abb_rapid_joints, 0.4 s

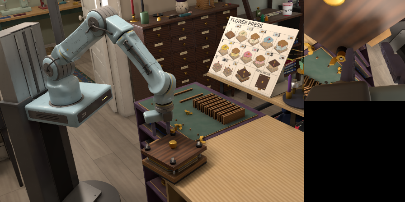R joints 14 51 1 86 -15 50 27, 633 -136 105, 0 0 -100, -79 -61 0, 42. Torso joints 570. Base. Camera 1143 -1206 788, -42 80 -42, 90 42 -10
MoveAbsJ [14.0,51.0,1.2,86.0,-14.8,49.9,27.5], vmax, fine, tool0;
g_MoveTo 41.6;
Set_torso [570.3];
Set_base [0.0,0.0,0.0];

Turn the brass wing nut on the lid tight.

MoveAbsJ [10.6,49.6,0.8,89.4,-13.8,47.7,30.9], vmax, fine, tool0;
Set_base [0.1,0.1,0.0];
